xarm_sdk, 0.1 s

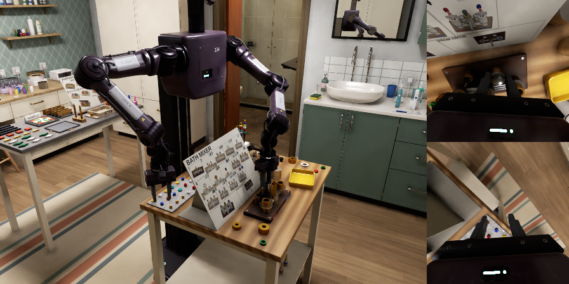R 204 -401 111, 0 0 -100, -51 -86 0, 47. L 442 -8 81, 0 1 -100, 14 99 1, 32. Base. Camera 1047 -1119 814, -58 71 -40, 78 63 -1
right.set_servo_cartesian([203.5, -401.4, 110.6, -179.9, 0.4, -30.4])
right.set_gripper_position(362)
left.set_servo_cartesian([442.3, -7.7, 80.7, 179.6, 0.1, 172.2])
left.set_gripper_position(248)
base.move(0.0, 0.0, 0.0)

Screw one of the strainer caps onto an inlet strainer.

right.set_servo_cartesian([203.4, -401.4, 110.6, -179.9, 0.4, -30.4])
left.set_servo_cartesian([441.8, -7.0, 77.4, 179.6, 0.1, 172.1])
left.set_gripper_position(212)
